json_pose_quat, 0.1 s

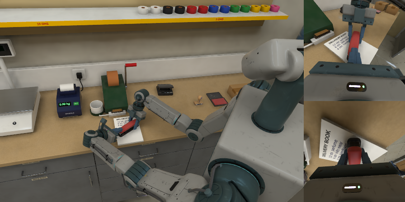R 632 -229 29, 6 34 -94, -98 19 1, 38. L 654 -134 66, -17 -89 -41, -98 17 4, 0. Camera 142 498 1010, 34 -67 -66, -86 -51 7
{"right": {"position": [0.632, -0.229, 0.029], "rotation": [0.133, -0.625, 0.761, 0.113], "gripper": 0.038}, "left": {"position": [0.654, -0.134, 0.066], "rotation": [0.425, 0.548, -0.638, 0.336], "gripper": 0.000}}

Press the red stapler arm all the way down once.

{"right": {"position": [0.633, -0.229, 0.029], "rotation": [0.133, -0.625, 0.761, 0.112], "gripper": 0.028}, "left": {"position": [0.652, -0.134, 0.077], "rotation": [0.423, 0.550, -0.639, 0.332]}}
